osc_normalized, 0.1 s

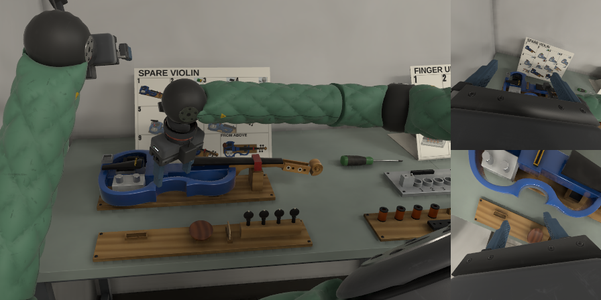R 780 161 1002, 30 4 -95, 24 -97 3, 70. L 806 291 1283, 85 -39 -36, -40 -92 6, 110. Base. Camera 16 451 1503, 77 -43 -47, -48 -88 1

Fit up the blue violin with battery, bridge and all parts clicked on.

[-0.084, -0.035, -0.020, -0.001, -0.019, -0.114, -0.27, 0.000, 0.000, 0.000, 0.000, 0.000, 0.000, -1.00, 0.000, 0.000, 0.000]
